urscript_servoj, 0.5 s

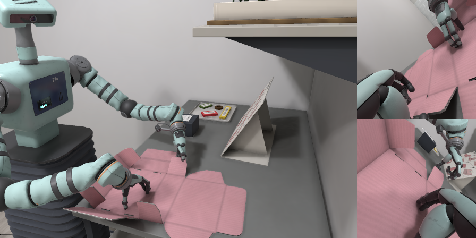R joints 35 36 -22 89 96 -86 -18, 504 -172 14, 2 3 -100, 34 94 4, 81, tips 12 -8 103, 17 89 104, 3 83 106. L joints 48 16 -19 67 80 -68 -22, 604 37 45, 15 -25 -96, -49 83 -29, 28, tips 13 -11 90, 13 -67 91, 5 -36 63. Torso joints 276. Base. Camera 842 -782 578, -26 88 -39, 96 27 -3
servoj([0.6150, 0.6359, -0.3927, 1.5486, 1.6715, -1.5040, -0.3159]) # right
rq_move(0) # right
set_thumb([0.012, -0.008, 0.103]) # right
set_index([0.017, 0.089, 0.104]) # right
set_middle([0.003, 0.083, 0.106]) # right
servoj([0.8441, 0.2716, -0.3321, 1.1738, 1.3935, -1.1933, -0.3780]) # left
rq_move(167) # left
set_thumb([0.013, -0.011, 0.090]) # left
set_index([0.013, -0.067, 0.091]) # left
set_middle([0.005, -0.036, 0.063]) # left
set_torso([0.276])
set_base([0.000, 0.000, 0.0000])

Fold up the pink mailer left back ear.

servoj([0.6243, 0.6264, -0.4142, 1.5183, 1.6588, -1.5171, -0.3134]) # right
set_thumb([0.013, -0.006, 0.103]) # right
set_middle([0.005, 0.089, 0.107]) # right
servoj([0.7964, 0.2787, -0.2680, 1.1240, 1.4453, -1.1824, -0.5167]) # left
rq_move(169) # left
set_torso([0.275])
